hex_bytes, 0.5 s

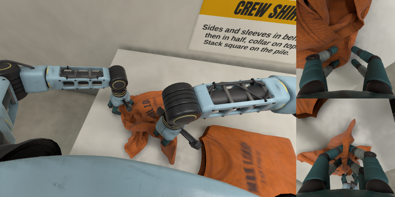R 65 464 127, 0 100 1, -73 1 -69, 0, tips 18 -7 132, 19 10 132, -19 3 131, -19 -13 130. L -131 605 289, -10 99 -7, -83 -12 -55, 31, tips 19 21 131, 19 -26 131, -19 -25 131, -19 23 131. Base. Head 12 60. Camera 1425, 0 87 49, 100 0 0

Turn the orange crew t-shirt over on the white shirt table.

800800800800800800FFF8008008008008008008008008008008008008037D7800800800800E228007887F48008457FF80084B7FF8007A57FF800800800800800
